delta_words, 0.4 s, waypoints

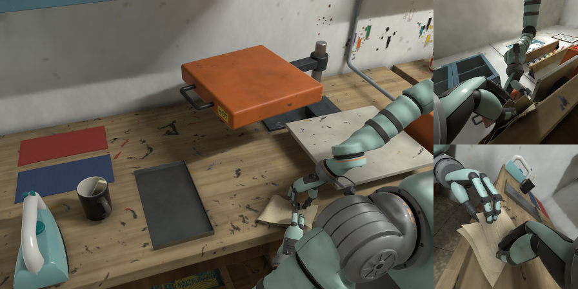R 224 816 777, 0 100 0, -100 0 10, 4, tips 12 31 104, 18 48 105, 4 48 105. L 203 805 712, 26 28 92, -7 96 -27, 11, tips 13 -27 105, 18 -51 106, 3 -51 105. Camera 832, -1 61 79, 100 1 0

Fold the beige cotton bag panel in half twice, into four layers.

R down 1 open 2t500499501i500500500m500499500 L left 1 down 1 near 2 tipaway 0 open 1t500501500i500500500m500501500
